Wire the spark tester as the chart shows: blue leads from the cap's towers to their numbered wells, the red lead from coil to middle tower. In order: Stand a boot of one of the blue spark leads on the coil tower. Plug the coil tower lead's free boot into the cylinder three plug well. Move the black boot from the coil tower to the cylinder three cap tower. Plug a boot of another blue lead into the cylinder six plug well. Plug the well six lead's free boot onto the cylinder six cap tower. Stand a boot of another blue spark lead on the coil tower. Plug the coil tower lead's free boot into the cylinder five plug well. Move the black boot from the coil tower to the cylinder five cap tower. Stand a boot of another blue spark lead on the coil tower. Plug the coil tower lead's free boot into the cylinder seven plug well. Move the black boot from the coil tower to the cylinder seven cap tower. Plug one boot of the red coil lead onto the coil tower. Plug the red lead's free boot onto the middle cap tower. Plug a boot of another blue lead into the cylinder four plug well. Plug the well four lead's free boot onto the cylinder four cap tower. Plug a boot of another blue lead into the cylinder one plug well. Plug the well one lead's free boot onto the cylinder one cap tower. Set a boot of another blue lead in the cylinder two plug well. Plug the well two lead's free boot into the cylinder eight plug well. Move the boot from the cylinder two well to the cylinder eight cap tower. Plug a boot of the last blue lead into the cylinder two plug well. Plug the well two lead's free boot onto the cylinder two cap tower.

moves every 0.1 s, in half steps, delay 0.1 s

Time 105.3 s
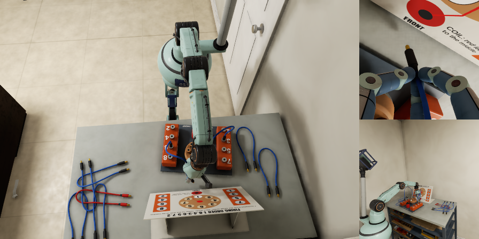C561 R509786338481598498402481489005t500486646i508503648m492502648e514709424

R494520511
R494520511
R497514508t500504499i493498496m508498496
R500506500500502500500t500503500i498501498m502502498
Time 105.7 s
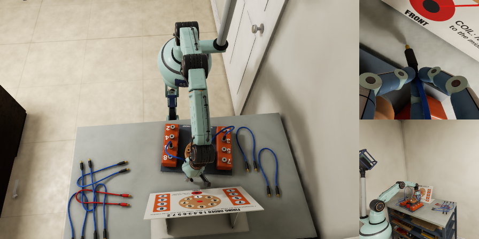C561 R508791340481598498402481489005t500486646i508503648m492502648e514706425

R499508494500510498500t500502501i502503499m498504499
R500512490501518494500i503503499m497504499
R504514488501522492500i503501499m497502499
R508516489501522494500t500495501i506502499m494503499
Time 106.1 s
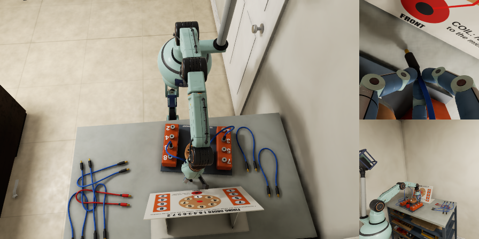C561 R508792339484599500401484498008t500489646i510508647m490506647e513710424

R507514493501514496500t500492502i505501499m495502500
R507514497t500489503i504500499m497501500
R504516499t500486504i501500500
R504522499t500484505
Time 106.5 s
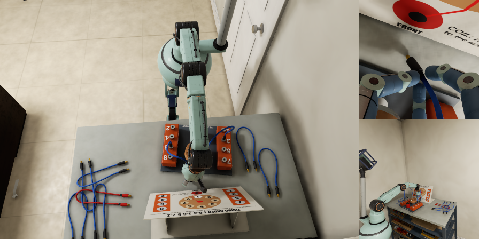C561 R509793338486599501401486506012t500492642i516509646m486508646e513715422

R506524499t500482507i499500501
R506526499t500480509
Rt500477510
Rt500474512
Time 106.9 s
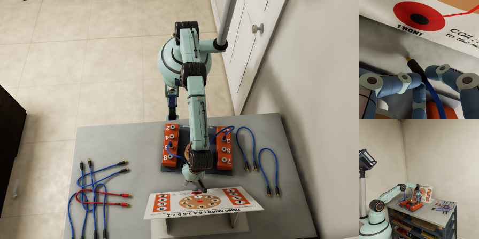C561 R510794337486599500401486506010t500495639i515509647m485508646e513716422

Rt500479510i497498499m502499499
Rt500491506i491495495m508495496
R504522499t500497503i485491491m514492492
R502512498t500498503i485491491m513493493
R498502500m509495495
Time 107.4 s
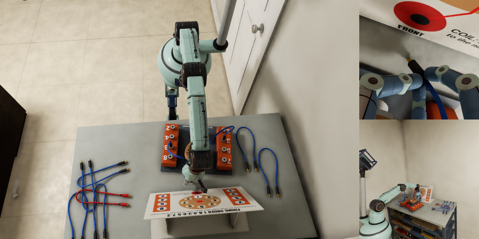C561 R510795337486599501401486506003t500497638i512508645m491505644e513716421

R500498500t500493505i492494495m505498497
R502496500500500498500t500486506i501500499m496504501
R502498500500500490500t500482507i507505501m490508503
R500500500499500484500t500482507i508507502m489509504
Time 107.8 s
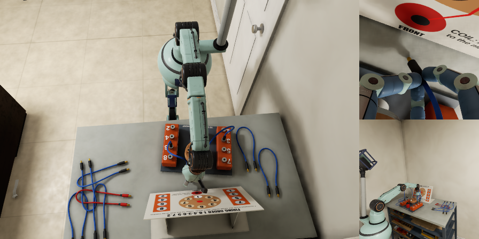C561 R510794337487599501401487506004t500494640i512505645m490503643e513716422

R500504500500500488500t500482506
R498502498t500494502i504502501
Rt500500501i501500500m499501500
Rt500503500
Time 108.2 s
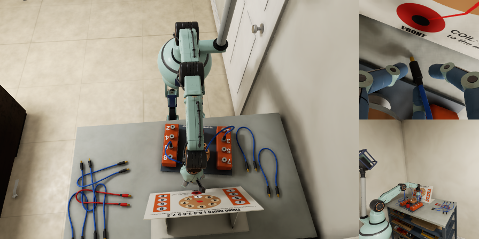C561 R510794337495600501400494506032t500474647i520512647m480511647e511715422

hold
Rt500501499
hold
R500504502498504498500
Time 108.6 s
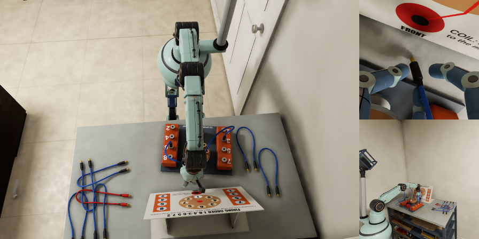C561 R510794337495600501400494506030t500477647i520512647m480512647e510715422

R497510506494512497500
R495514507490518496500
R497514508491520494500
R497514506491520494500
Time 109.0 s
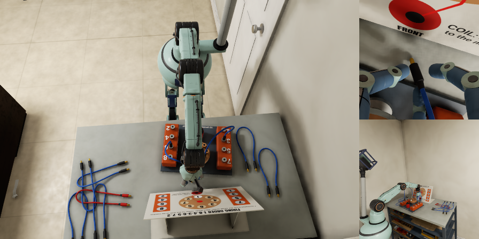C561 R509795338496600497401497514030t500477646i520512647m480512647e510710423

R495514505491520494500
R497512506494514497500
R497506504498508498500
R500502500
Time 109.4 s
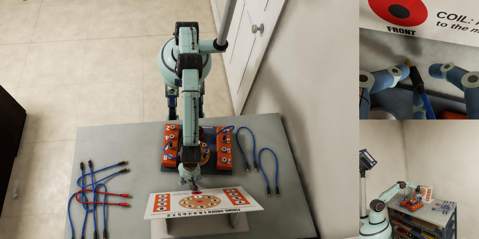C561 R509798339499600492404501528030t500477646i520512647m480512647e509705425

hold
hold
R500502502t500504499i495497498m505497498
R498502502t500514494i483490491m518490491
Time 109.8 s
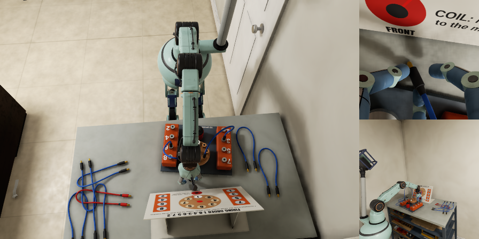C561 R509799339499600492404502529030t500477646i520511647m480512647e508705425

R498500502t500509500i492495500m508495500
Rt500508497i490494495m510494495
Rt500518489i478488484m522486483
Rt500529478i467481466m535479465
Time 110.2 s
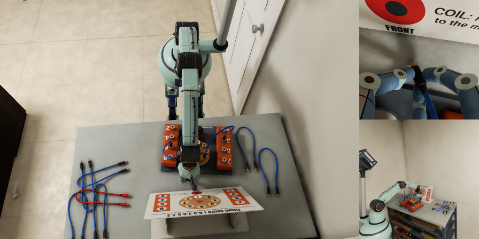C561 R509798339500600492404502529012t500485645i511506644m488507645e508705425

Rt500524483i471484474m530483473
Rt500519488i476486481m525486481
hold
hold
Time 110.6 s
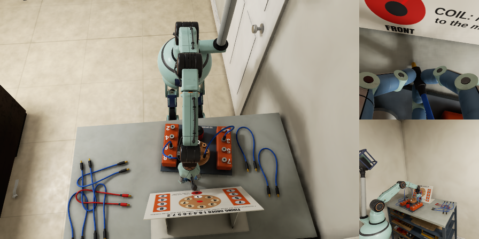C561 R509799339500600492404502529009t500487643i510506642m489506643e508705425

R498492500500498502500
R498482500498494502500
R494470497498484502500
R488464496495470505500
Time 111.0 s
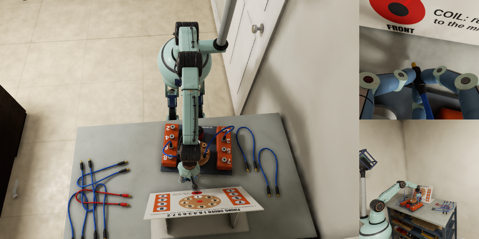C561 R508796339499600491403501525009t500487643i510505642m489506643e508704426

R483462495494456509500
R480462497494448511500
R480464497494444511500t500521487i475485479m527486479
R482468497494442513500t500520487m526486479
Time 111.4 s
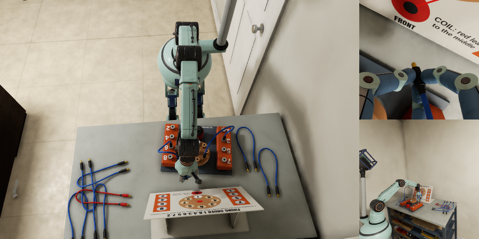C561 R504788338496599486400495492009t500487643i510505642m489506643e508698429

R484476497494442515500t500521487m527486479
R484480499494444515500t500520487i475486479m526486479
R484480499495444515500t500519488i476486481m525487481
R484480499497444518500
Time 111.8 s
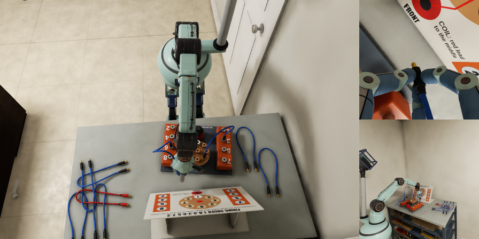C561 R500782338493597479414483451009t500487643i510505642m489506643e507692432

R486482500497444520500
R486482502497444520500
R489476506497444520500
R492474515497446522500
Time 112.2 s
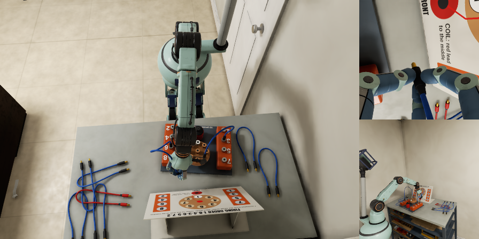C561 R497778338489595472446471421009t500487643i510505642m489506643e506687435

R498468524498444522500
R505464531500446522500
R512464536499454520500
R523470536499462518500
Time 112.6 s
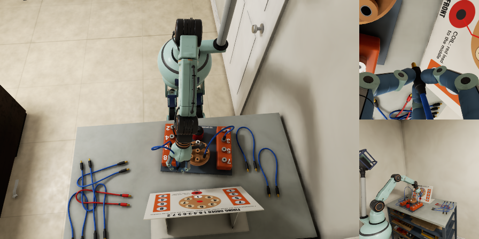C561 R497771343487593465487464408009t500487643i510505642m489506643e507678443

R535478536500474512500
R546488532501488506500
R552492529
R552496527
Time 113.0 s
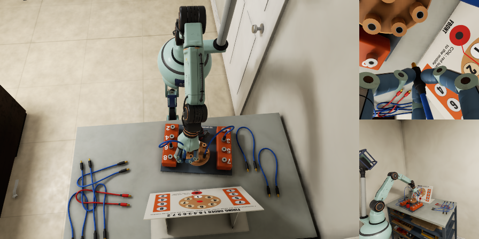C561 R505767351485591462505463407009t500487643i510505642m489506643e510671451

R547500520
R544502513
R537504508
R530504505t500521487i475486480m527485479
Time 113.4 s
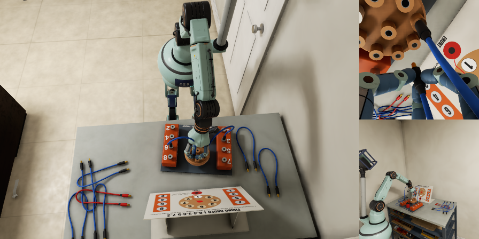C561 R515767355485592463505463407009t500487643i510505642m489506643e514669454

R516502503
hold
hold
hold
R502506500
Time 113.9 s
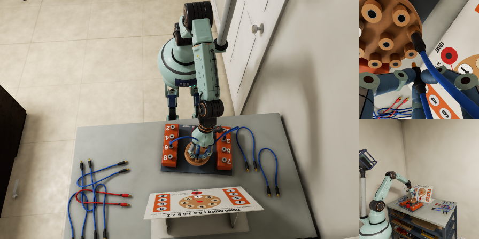C561 R518767355485592463504463407009t500487643i510505642m489505643e516669454

R502514500500498498500
R504520503t500523486i473484478m529484477
R502522502500500498500t500526482i469483473m532482472
R500518498t500530479i466481468m535481467
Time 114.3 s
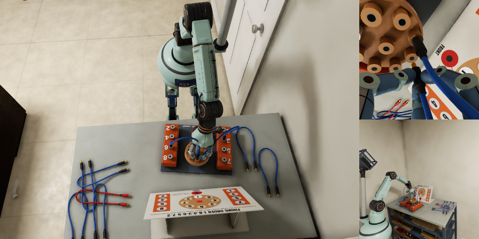C561 R519770355486592463505463407009t500486644i510505642m489505643e516669453

R495512495t500531477i465480465m536480464
R495508495
R495506495
R496510497
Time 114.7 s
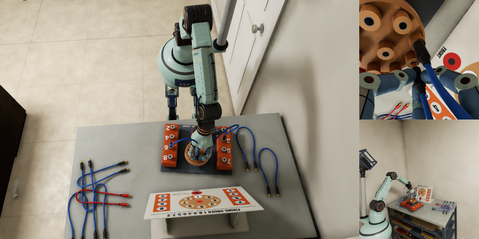C561 R518772355487592463504463407008t500487643i510505642m490505643e515670452

R498512498
R498514498
R498516498
hold
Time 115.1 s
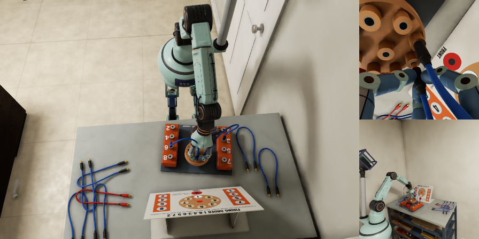C561 R518773355487592463504463407008t500488643i510506642m490506643e515671451

hold
hold
hold
R499510496
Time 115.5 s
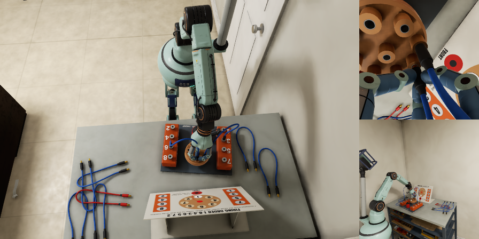C561 R518774355487592463504463407008t500488643i510506642m490506643e515671451

R498516498
R498520498
R498524498
R496526497
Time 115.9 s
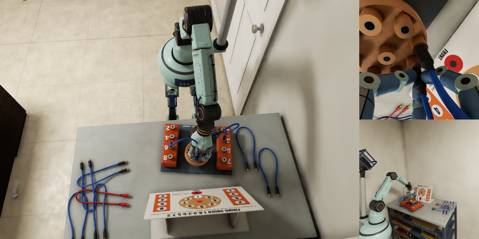C561 R518774355487592463504463407008t500488643i509506642m490506643e515671451

R497530495
R497528495
R497532495
hold
